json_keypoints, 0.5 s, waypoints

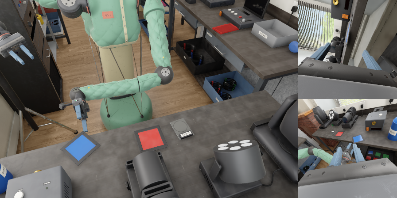R 532 -465 286, 76 54 -38, 54 -83 -10, 34. L 721 -313 1, 100 3 0, -1 2 -100, 100. Camera 1395 -176 788, -67 20 -72, 30 95 -2
{"right": {"points": [441.7, -529.0, 331.5, 517.8, -442.1, 289.1, 547.2, -487.4, 283.8]}, "left": {"points": [600.9, -316.7, 1.6, 720.6, -311.9, -59.1, 721.2, -314.2, 61.2]}}

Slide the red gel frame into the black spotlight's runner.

{"right": {"points": [442.1, -530.2, 330.0, 518.0, -442.4, 289.2, 547.8, -487.5, 283.6]}, "left": {"points": [568.8, -266.9, 24.9, 678.0, -260.2, -52.8, 695.4, -292.0, 61.9]}}
